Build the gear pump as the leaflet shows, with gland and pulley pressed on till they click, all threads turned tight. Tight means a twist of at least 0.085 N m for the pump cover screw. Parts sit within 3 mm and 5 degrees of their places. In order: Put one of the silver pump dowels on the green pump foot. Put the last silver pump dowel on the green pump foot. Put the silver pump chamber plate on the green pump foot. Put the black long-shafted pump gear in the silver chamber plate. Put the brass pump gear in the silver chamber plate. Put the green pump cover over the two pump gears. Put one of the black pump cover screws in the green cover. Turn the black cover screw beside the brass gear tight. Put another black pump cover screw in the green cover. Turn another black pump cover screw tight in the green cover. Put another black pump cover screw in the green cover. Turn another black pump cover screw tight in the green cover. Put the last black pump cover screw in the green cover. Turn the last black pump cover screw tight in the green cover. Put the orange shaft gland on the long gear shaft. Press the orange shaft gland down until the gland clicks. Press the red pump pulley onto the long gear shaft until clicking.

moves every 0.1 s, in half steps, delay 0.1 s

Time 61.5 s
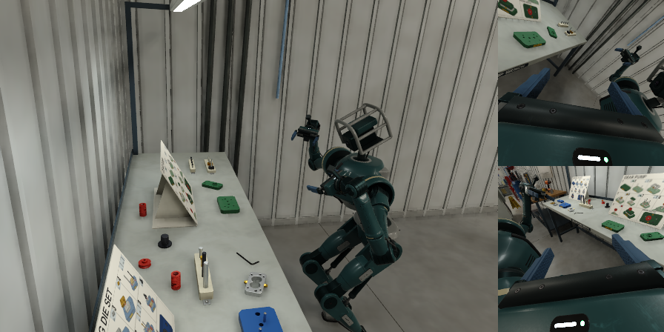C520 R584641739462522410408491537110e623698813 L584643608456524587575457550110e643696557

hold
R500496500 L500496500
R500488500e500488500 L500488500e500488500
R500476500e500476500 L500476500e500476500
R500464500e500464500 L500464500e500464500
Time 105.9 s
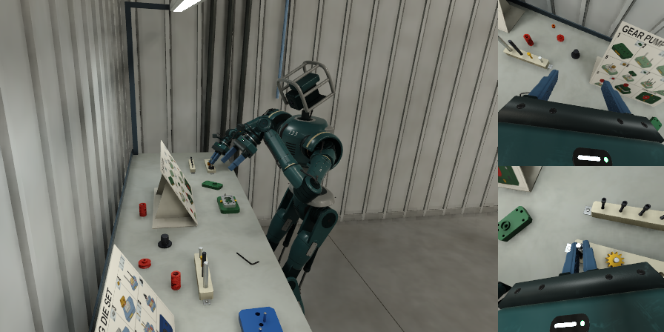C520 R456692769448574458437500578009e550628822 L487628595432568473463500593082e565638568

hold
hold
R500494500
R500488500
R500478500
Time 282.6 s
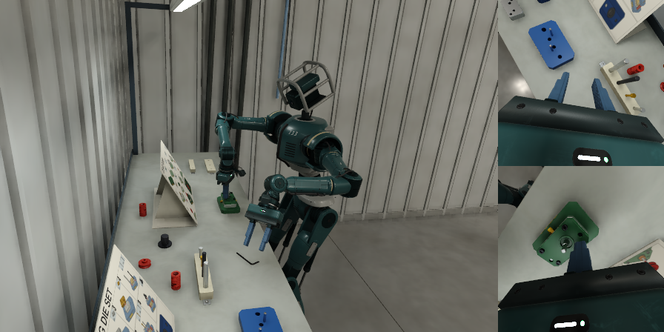C520 R485688647500600500491500400000e478615720 L514662503469577444413500549044e600628561

R500500500500388500500
R500500500501386501500
R500500500501386501500
R501500499500386500500
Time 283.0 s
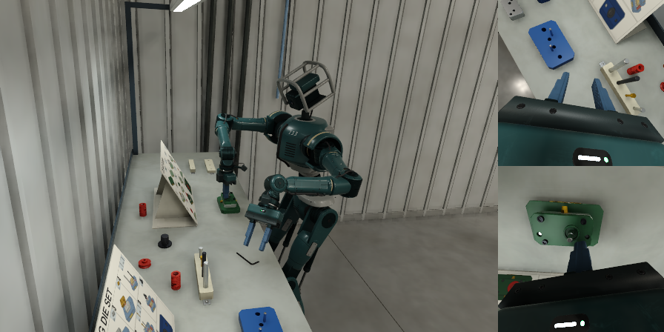C520 R485688647500600500566500425000e477617720 L514662503469577444413500549044e600628561

R500500500500386500500
R500502500499394501500
R500508500499432501500
R500514500500482500500
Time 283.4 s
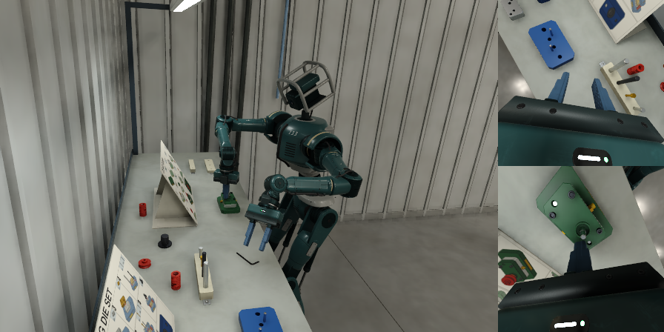C520 R485688647500600500599500485000e477620720 L514662503469577444413500549044e600628561

R500512500500542500500e501498496
R500512500501588499500e503492494
R500512500501610499500
R499512501501614499500
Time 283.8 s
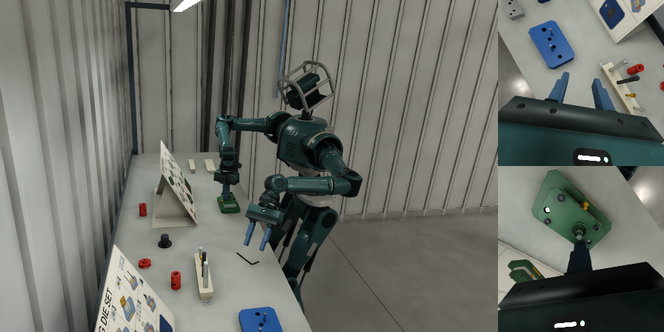C520 R485688647500600500580500440000e477618720 L514662503469577444413500549044e600628561

R499512501501616499500
R499512501501616499500
R499512501501616499500
R497512503501616499500
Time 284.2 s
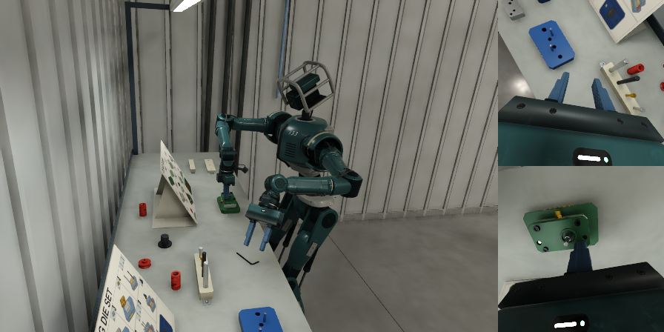C520 R486688646500600500511500401000e478617720 L514662503469577444413500549044e600628561

R497512503501616499500
R499512504501616499500e501492499
R499512504501616499500e503486497
R499512504503616500500
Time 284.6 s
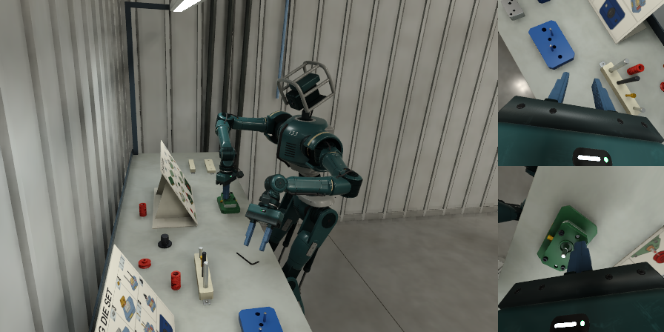C520 R485688646500600499444499417000e478616719 L514661503469577444413500549044e600628561

R500512506503616500500
R500512506501616499500
R500512506501616499500
R500512506503614497500
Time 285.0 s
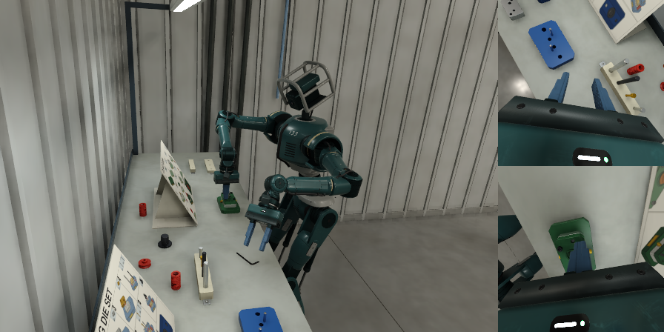C520 R485688646499600499400499495000e478613719 L514662503469577444413500549044e600628561

R502512507503614497500
R502512507503616497500
R503512505503616497500e505486491
R503512505503616497500
